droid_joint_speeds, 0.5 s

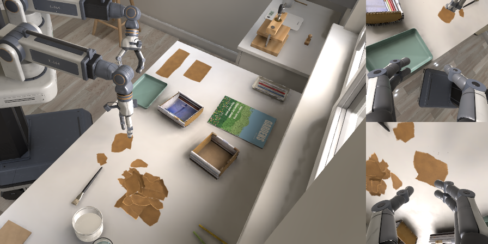R joints 35 90 8 -12 -81 -127, 404 -477 811, 1 -25 -97, -5 97 -25, 41, tips 0 -36 146, 12 23 147, -12 23 147. L joints -25 92 85 35 -86 37, 472 -177 867, -15 -56 -81, -95 -14 28, 68, tips 0 44 146, 12 -41 147, -12 -41 147. Torso joints 538. Camera 252 -1340 1881, 27 60 -75, 95 -28 12

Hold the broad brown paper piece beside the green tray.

[0.00, 0.00, 0.000, 0.00, 0.00, 0.00, 0.92, 0.000, 0.035, -0.010, 0.000, -0.020, -0.008, 0.000, -0.020, -0.008, -0.01, -0.34, -0.061, 0.61, 0.28, -1.34, 0.44, 0.000, 0.015, 0.002, 0.000, -0.016, 0.002, 0.000, -0.016, 0.002, 0.000]
